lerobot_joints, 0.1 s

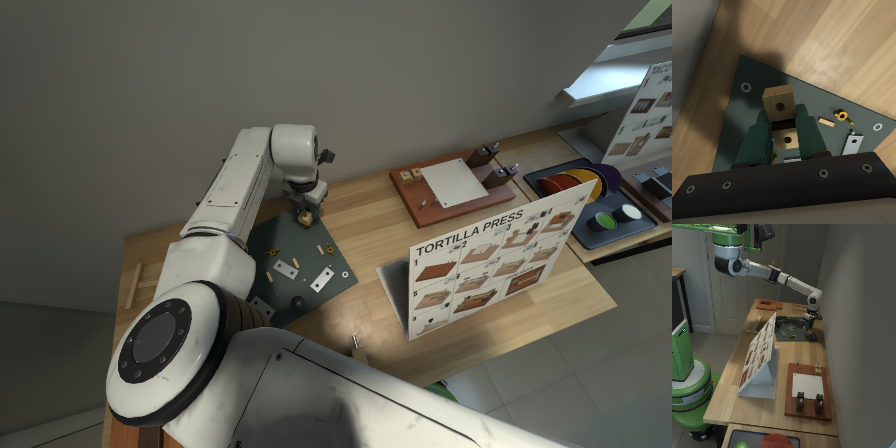R joints -62 71 98 79 -72 -79 -156, 820 154 95, 0 1 -100, -70 -72 -1, 29. Torso joints 578. Base. Head -17 63. Camera 503 176 619, 43 -13 -89, -29 -96 0
{"j1.pos": -61.7, "j2.pos": 71.3, "j3.pos": 98.3, "j4.pos": 78.8, "j5.pos": -72.5, "j6.pos": -78.7, "j7.pos": -156.2, "grip.pos": 31, "t1.pos": 578.1, "forward.pos": 0.0, "left.pos": 0.0, "turn_left.pos": 0.0, "pan.pos": -17.2, "tilt.pos": 63.0}

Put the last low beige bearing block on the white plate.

{"j1.pos": -58.7, "j2.pos": 72.3, "j3.pos": 100.0, "j4.pos": 84.6, "j5.pos": -73.0, "j6.pos": -78.8, "j7.pos": -146.5, "grip.pos": 21, "t1.pos": 577.0, "forward.pos": 0.0, "left.pos": 0.2, "turn_left.pos": 0.0, "pan.pos": -17.1, "tilt.pos": 63.0}
